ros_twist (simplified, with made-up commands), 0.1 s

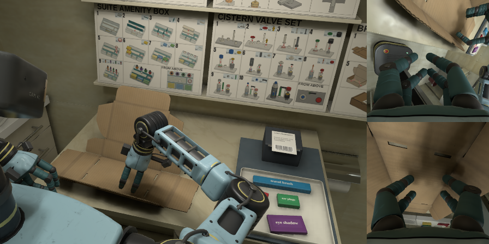R 487 12 35, 2 34 -94, -99 -11 -6, 53, tips 19 -34 131, 19 35 131, -19 35 131, -19 -34 131. L 354 181 79, 15 -62 -77, 30 -72 63, 14, tips 19 4 131, 19 -26 131, -19 -8 132, -19 6 132. Base. Camera -146 -289 690, 82 18 -55, 24 -97 2

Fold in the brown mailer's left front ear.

right_twist: {linear: {x: -0.002, y: 0.001, z: -0.069}, angular: {x: -0.01, y: 0.04, z: -0.08}}
right_gripper: {position: 0.053}
right_thumb: {thumb_x: 0.000, thumb_y: 0.000, thumb_z: 0.000}
right_index: {index_x: 0.000, index_y: 0.000, index_z: 0.000}
right_middle: {middle_x: 0.000, middle_y: 0.000, middle_z: 0.000}
right_ring: {ring_x: 0.000, ring_y: 0.000, ring_z: 0.000}
left_twist: {linear: {x: 0.001, y: 0.082, z: -0.131}, angular: {x: -0.32, y: -0.46, z: -0.93}}
left_gripper: {position: 0.000}
left_thumb: {thumb_x: 0.000, thumb_y: -0.092, thumb_z: -0.066}
left_index: {index_x: 0.000, index_y: 0.160, index_z: -0.081}
left_middle: {middle_x: 0.000, middle_y: 0.146, middle_z: -0.108}
left_ring: {ring_x: 0.000, ring_y: -0.147, ring_z: -0.108}
cmd_vel: {linear: {x: 0.000, y: 0.000}, angular: {z: 0.00}}
